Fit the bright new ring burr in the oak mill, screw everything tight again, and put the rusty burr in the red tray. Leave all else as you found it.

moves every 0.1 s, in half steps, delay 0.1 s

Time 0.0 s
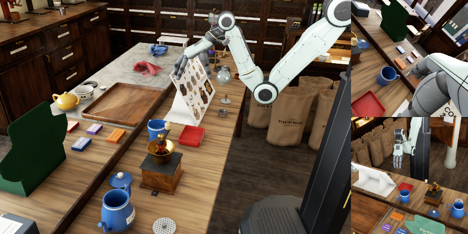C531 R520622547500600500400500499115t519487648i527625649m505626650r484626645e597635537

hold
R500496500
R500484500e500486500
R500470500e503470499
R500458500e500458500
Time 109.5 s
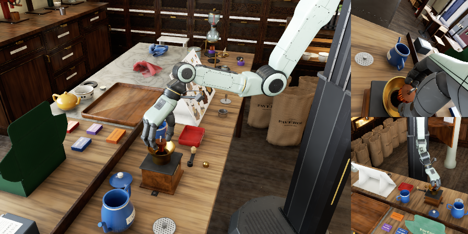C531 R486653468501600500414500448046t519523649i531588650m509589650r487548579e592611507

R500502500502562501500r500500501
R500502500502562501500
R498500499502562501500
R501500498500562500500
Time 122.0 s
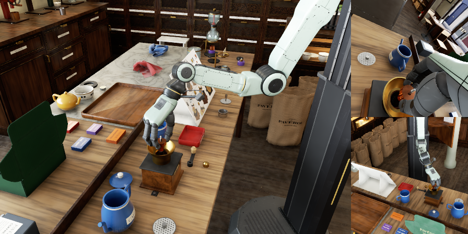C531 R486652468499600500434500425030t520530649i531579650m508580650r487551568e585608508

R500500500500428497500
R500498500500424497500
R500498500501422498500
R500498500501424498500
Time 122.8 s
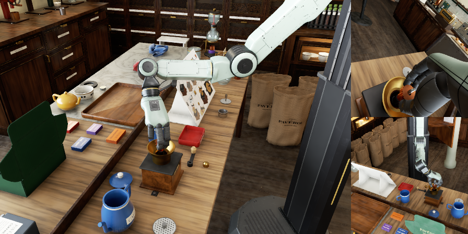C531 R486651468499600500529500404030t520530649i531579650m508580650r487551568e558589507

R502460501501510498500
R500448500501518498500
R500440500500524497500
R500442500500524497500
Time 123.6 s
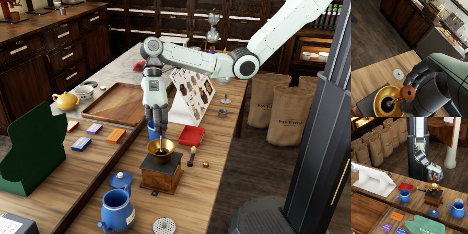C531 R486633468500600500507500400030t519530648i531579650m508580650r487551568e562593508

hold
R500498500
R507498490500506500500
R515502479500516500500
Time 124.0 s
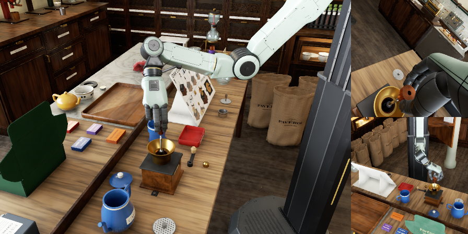C531 R486633468500600500507500400030t519530648i531579650m508580650r487551568e563594507

R525520464500526500500
R532538454499532502500
R533548453499536502500
R532550451500536500500
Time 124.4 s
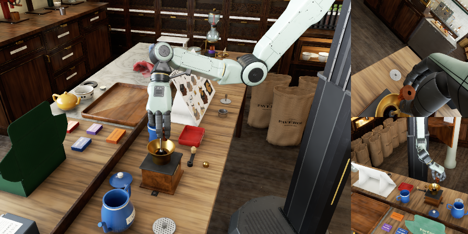C531 R492639460500600500486500401030t519530648i531579650m508580650r487551568e575603505

R531552453500536500500
R531554456499536502500
R531554456499536502500
R531554456500536500500
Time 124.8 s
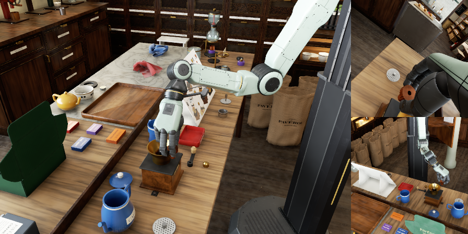C531 R499651449500600500459500409030t519530648i531579650m508580650r487551568e589609503

R531554456500536500500
R530554458499536502500
R530554458499536502500
R530556458500536503500
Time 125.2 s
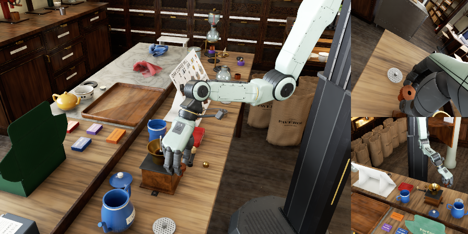C531 R505663440501600500436500423030t519530648i531579650m508580650r487551568e600613501

R528556456502536501500t503522494i498488496m500490497
R530558458500536500500
R526558460499536502500
R524560466499534502500
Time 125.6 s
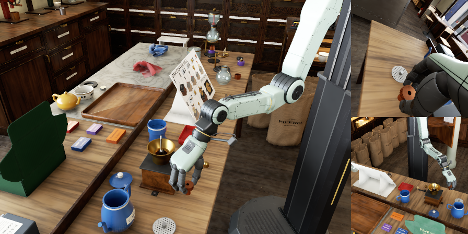C531 R512675430501600500417501444030t519530648i531579650m508580650r487551568e605614499

R516554477500528500500
R508546489500522500500
R502534497499512502500
R500524500
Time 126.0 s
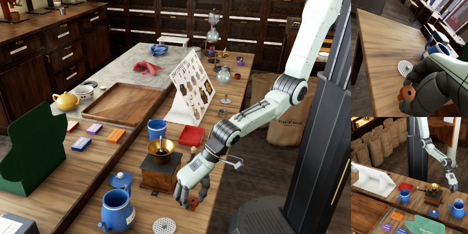C531 R514687426500600500408500461030t520530649i531579650m508580650r487551568e606614496

R500512500500500500500
hold
hold
Rt502517496i498491497m500492497
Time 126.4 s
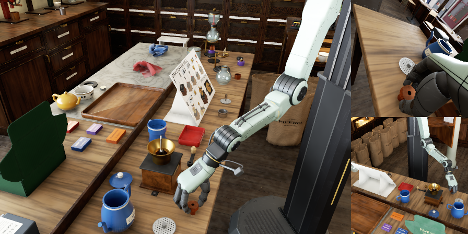C531 R514689426500600500408500462030t520530649i531579650m508580650r487551568e605614496

Rt500506499i499497499m500497499
R500502500500502500500t500499500i500501500m500501500
R500498500
R502484501500506500500i500501500m500501500
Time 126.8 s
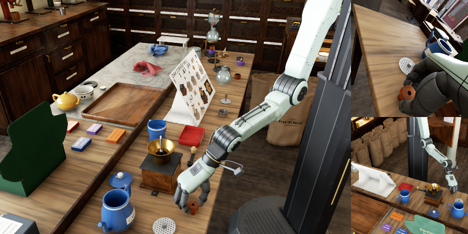C531 R514689426500600500407500462034t520528649i531581650m508582650r487551568e605614496

R500468500500512500500t500499500i500501500m500501500
R499450502500522500500t500498500i500503500m500503500
R498440503500530500500t500494500i500508500m500508500r500499503
R497438505500534500500t500491500i500510500m500510500r500498507
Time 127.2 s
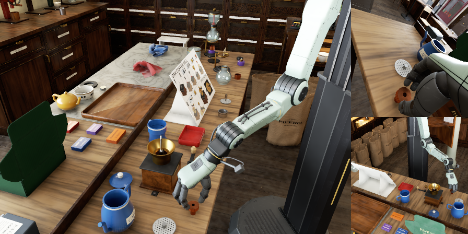C531 R514681426500600500403500474037t520527649i531583650m508584650r487551568e607614495

R493436507500536500500t500489500i500511500m500511500r500497508
R489438512503536500500t500489500i500511500m500510500r500498508
R487440518503536500500t500489500i500511500m500511500
R485442524501536498500t500489500i500511500m500511500r500500503
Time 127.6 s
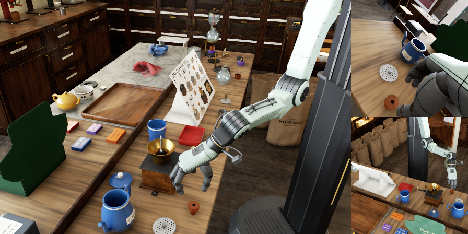C531 R512666429499600500400499504066t519513649i531598650m508598650r487548578e605613492

R482444526501536498500t500489500i500511500m500511500r500500502
R478448531501536498500t500488500i500511500m500511500
R476452534501536498500t500488500i500511500m500511500
R473454538500536500500t500488500i500511500m500511500
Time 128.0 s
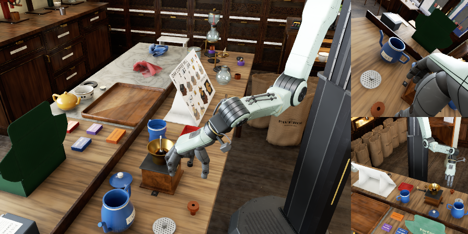C531 R509655435500600499404500528091t519501649i531611650m508611650r487548580e600611489

R472456539503534500500t500489499i500509500m500511500
R473460542503534500500t500494499i499504500
R470464545501536498500i500504499
R469468544501536498500i500502500
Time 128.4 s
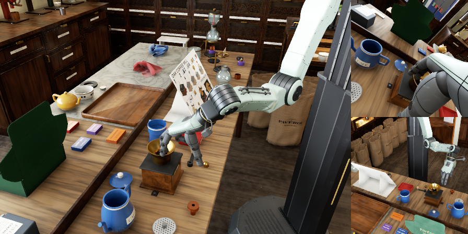C531 R503646444500600500415500553114t519489648i531621650m508623650r487548580e594608486

R468468546502536501500
R468470546502534501500
R468472549501534498500
R468474549501536498500
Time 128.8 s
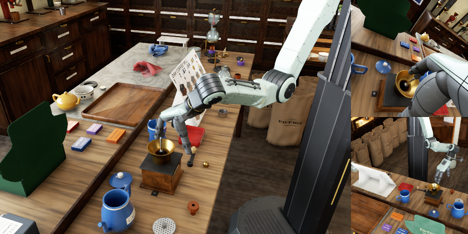C531 R495638455500600500435500576115t519488648i531623650m508623650r487548580e586603484

R467478550500536500500
R465488549502534501500
R468502546503534500500
R477526533500534500500
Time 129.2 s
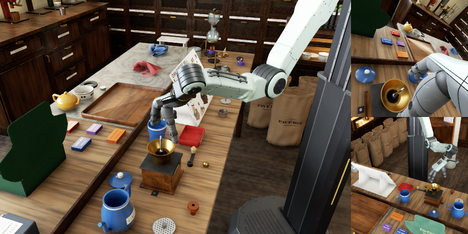C531 R488636465500600500454500589115t519488648i531623650m508623650r487548580e576598483

R490548517500534500500
R498560506502534501500
R500562500502534501500
R500560497500532500500
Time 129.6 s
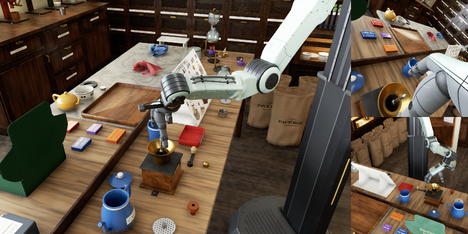C531 R486647468500600500479500598115t519488648i531623650m508623650r487548580e570593481

R498554499500530500500
R500540500500520500500
R502526501497510500500
R502512501
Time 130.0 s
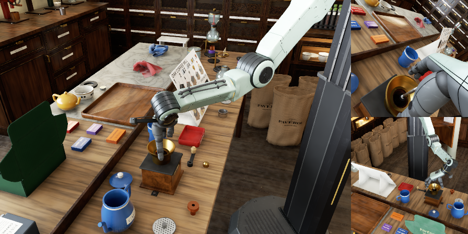C531 R486657468500600501498499600115t519488648i531623650m508623650r487548580e565587479

R502502501500500500500
hold
hold
hold
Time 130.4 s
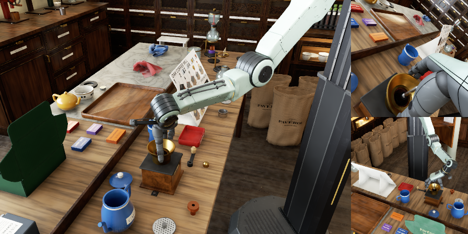C531 R486658468500600500499500600115t519488648i531623650m508623650r487548580e565587479

hold
Rt500502501i500497500m500498500
R497500500t500504501i500495500m500496500
R497500500500498500500t500505501
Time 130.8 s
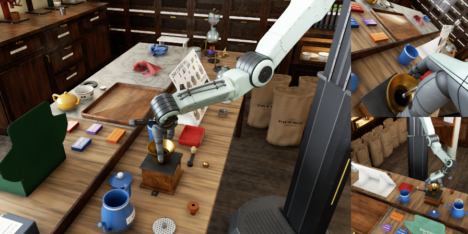C531 R486658468500600500499500600110t519491649i531619650m508621650r487548580e565587479

Ri500496500m500496500
Rt500503500i500495500m500496500
Rt500497500m500496500
Ri500496500m500496500
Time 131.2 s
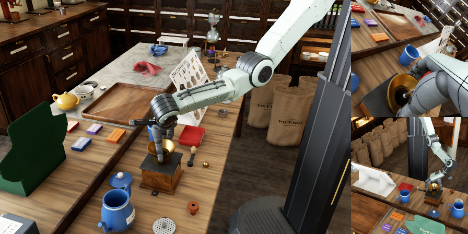C531 R486658468500600500498500600104t519492649i531615650m508617650r487548580e565587479

R500500500500498500500i500501500m500496500
Rm500496500
Rm500496500
Rt500504501i500498500m500499500
R500500500500498500500t500510503i500495501m500497500r500501498
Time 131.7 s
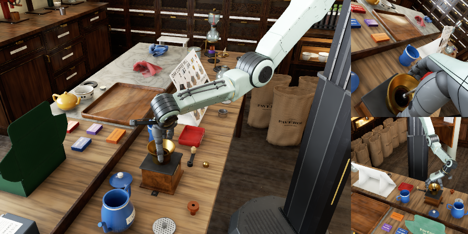C531 R486658468500600500497500600105t519490648i531615650m508613650r487548580e565588479

Rt500516503i499492501m500494499r500500496
R501500498500494500500t500515503i499492501m500493500
R500500500500474500500m500493500r500500496
R500500500500452500500i500492501m500492500r500500497
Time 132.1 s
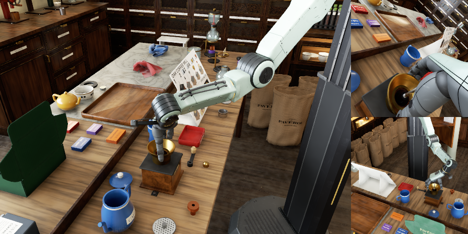C531 R486658468500600500488500599099t519495650i530613650m508613650r487548576e568591481

R503500500502438501500r500500497
R502500501502426501500r500501497
R502500501500420500500
R502500501500420500500r500501497
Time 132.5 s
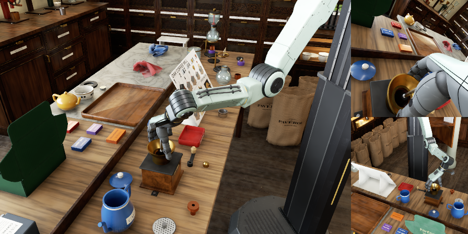C531 R486658468501600500439501579099t520495650i531613650m508612650r487549572e583603489

R502500501500422503500
R502500501500426503500r500501497
R502500501499430502500
R500500500499434502500
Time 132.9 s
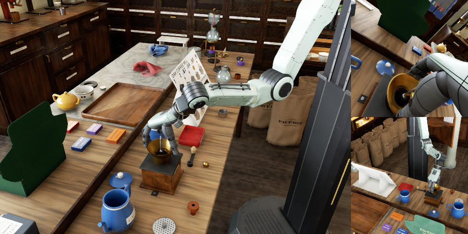C531 R486658468501600500404501528099t520495650i531613650m508612650r487550568e593610498

R502500501499438502500t498513502r500502499
R500500503499438502500
R499500502499440502500
R500500503499442502500
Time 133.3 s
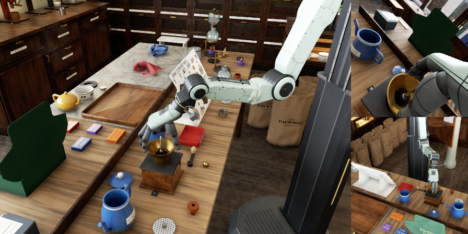C531 R486658468500600500401500488098t520495650i531612650m508612650r487552568e596612504

R500500503500440500500
R499500502500440500500
R499500502498440499500
R500500503498438499500
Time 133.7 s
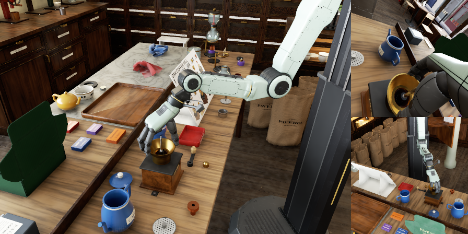C531 R486658468500600501416500446098t520495650i531612650m508612650r487552568e592611507

R499500502498436499500
R498500503498432499500
R498500503498428499500
R498500503498426499500
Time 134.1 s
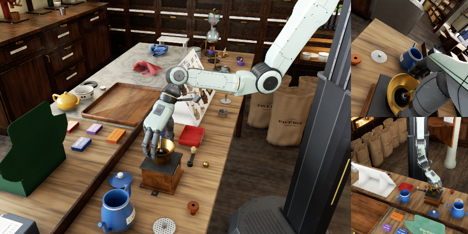C531 R486658468499600500460500408098t520495650i531612650m508612650r487552568e581606509

R498500503500424497500
R496500502501424498500
R496498502498428499500
R499498502498436499500
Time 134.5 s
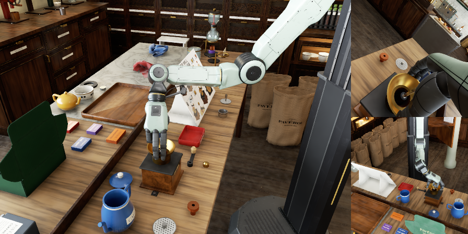C531 R486658468499600500508500400098t520495650i531612650m508612650r487552568e564595508

R497498500501444498500
R497498500501466498500
hold
R499498502498498499500t496513502m501494500
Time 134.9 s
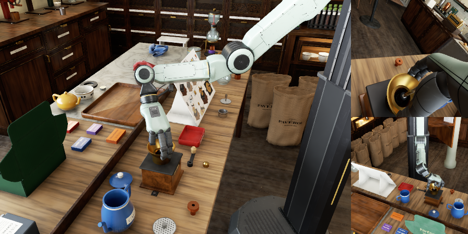C531 R486658468500600500534500406098t521495650i531612650m508612650r487552568e555587506

hold
hold
Rt498509502i499495501m500495500
R497500500500502500500t500503501i499498500m500498500
Rt501500500i499500500m499500500
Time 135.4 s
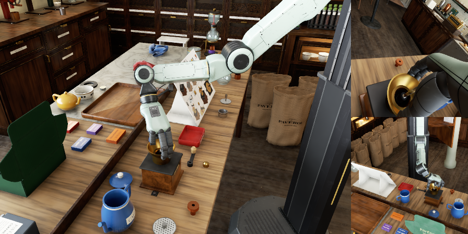C531 R487658468500600500534500406099t519495650i532613651m509613650r487552568e555587506

R497500500500506500500t501500500i500501500m499500500
R497500500500526497500t500499500m500501500
R497500500498546499500
R500500500500558500500t499497499i500501500m500503500
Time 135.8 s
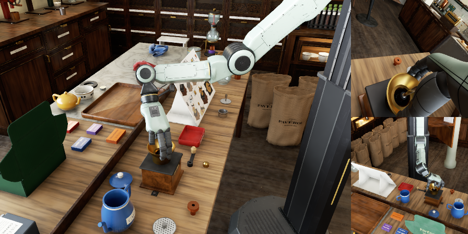C531 R486658468500600500521500402102t520493649i532615650m508614650r487552568e561592507

R502500501500568500500i499501500
R502500501500576500500t500499500m500502500
R502500501499576502500t500501500
R501500498499574502500t500502501
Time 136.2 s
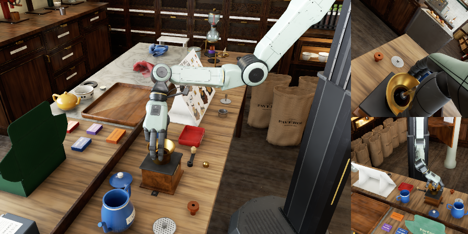C531 R486658468501600500469501405107t519491649i531617650m508617650r487552568e578604509

R501502498500570500500t500503501
R501502498500566500500i500501501m500501500r500499502
R500502500502564501500i500502500
R500502500502562501500i500501500r500499502
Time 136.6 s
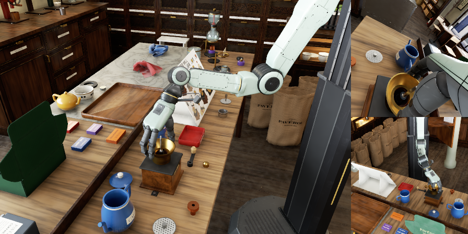C531 R486658468501600500425500434105t519493649i531618651m508617650r487552568e590611508

R501502498502560501500
R501500498502560501500
R500500497502560501500
R500502497500560500500
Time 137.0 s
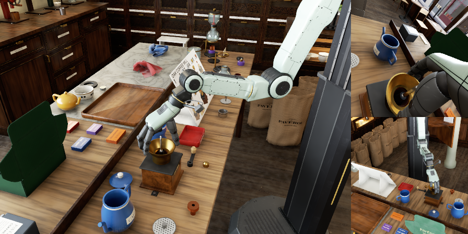C531 R486657468500600500403500475105t519493649i531618650m508617650r487551570e596612505

R500502500500560500500
R500502500503560500500
R501502498503562500500
R500502497501566498500
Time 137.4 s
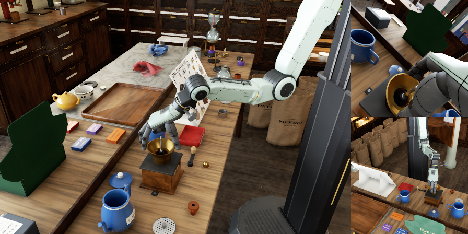C531 R486658468500600499402500520106t519493649i531618650m508618650r487551570e595611500

R498502499501568498500
R498502499501570498500
R498500499501576498500
R500500500502578497500
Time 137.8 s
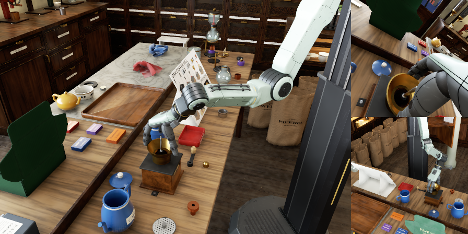C531 R486658468499600499426500567106t519493649i531618650m508618650r487551570e586606491

R501500498502578497500
R500500500502576497500
R500498500502568497500
R500498500501562498500
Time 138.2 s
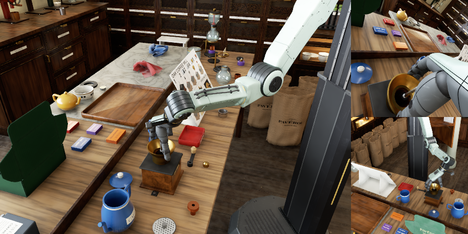C531 R486658468499600500480500598106t519493649i531618650m508618650r487551570e571594482

R500500500501552498500
R502498501500528497500i500501500m500502500r500499502
Rt500499500i500502500m500503500r500499503
Rm500503500r500498505
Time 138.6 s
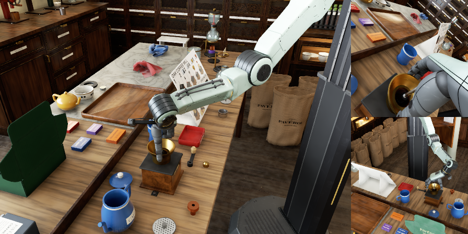C531 R486658468500600500504500600107t519494649i531619650m508619650r487550571e563586479

hold
Ri499498500m500498500r500499507
Rt500503500i499496500m500496500
hold
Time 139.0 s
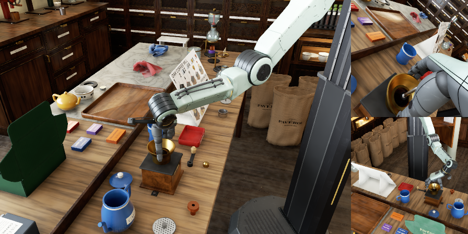C531 R486658468500600500504500600107t519493649i531619650m509619650r487549577e563586479

Ri500497499m500496499
R500500500500498500500t500497500i500501500m500496500
Rm500496500
Rt500501500i500498500m500499500
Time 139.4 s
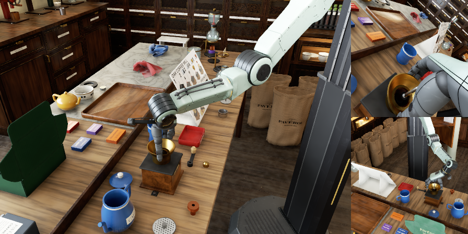C531 R486658468500600500503500600105t519493649i530618650m508615650r487549580e564586479

Rt500508501i500494500m500497500r500500498
R500500500500498500500t500513502i500493501m500495500r500500496
Rt500513502i500493501m500494500
R500498500m500493500r500500496
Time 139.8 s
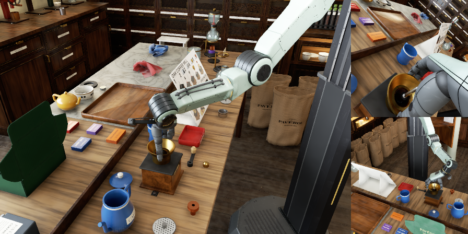C531 R486658468500600500502500600099t519497649i531615650m508614650r487549576e564586479

Rr500500497
R500498500500490500500r500500497
R500498500502468501500m500494500r500500497
R500498500502448501500
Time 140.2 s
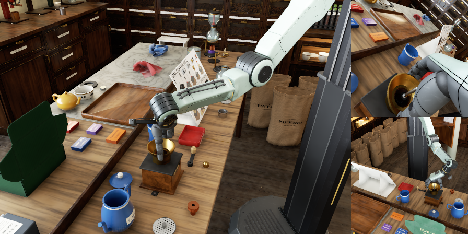C531 R486658468500600500491500600098t519496649i531614650m508614650r487549573e567590480

R500498500500438500500t501512501r500501497
R500500500500428500500
R500500500502422501500r500501497
R500498500500422503500
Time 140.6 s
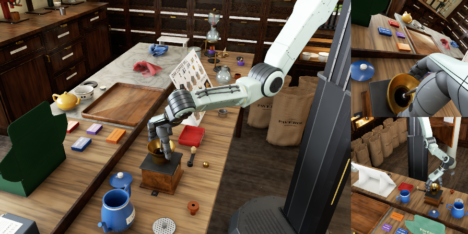C531 R486658468501600500442500581098t519497649i531614650m508613650r487550570e582603488

R500498500499426502500r500501498
R500498500500428500500
R500498500500428500500
R499498502499432502500
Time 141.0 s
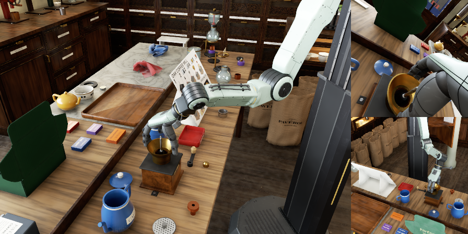C531 R486658468500600501407500538098t520497649i531614650m508613650r487551568e593610498

R500498503497436500500
R500498500498438499500
R500498500500440500500
R500498500500440500500
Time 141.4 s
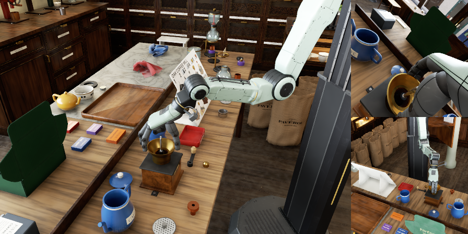C531 R486658468500600501401500485098t520496649i531614650m508613650r487551568e596612504

R500498500498440499500
R499498502498440499500
R499498502498440499500
R500498500498440499500t498512502r500501500
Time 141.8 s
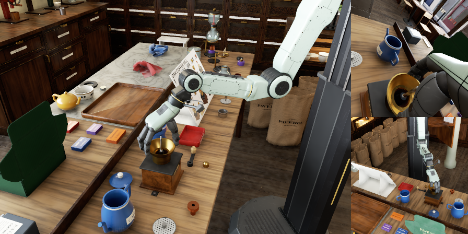C531 R486658468499600501415500448098t521496649i531614650m508613650r487551568e593612507

R500498500498438499500
R499498502500436497500
R499498502500432497500
R499498502500428497500
